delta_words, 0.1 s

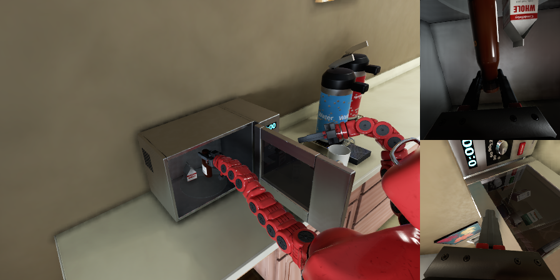R 330 586 968, -92 32 23, 18 87 -46, 0. L -98 742 1171, -56 14 82, -83 0 -56, 33. Camera 898, -4 50 87, 100 9 0

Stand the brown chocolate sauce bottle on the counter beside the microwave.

R right 0 tipaway 0 L left 21 up 2 near 48 ccw 9 close 6
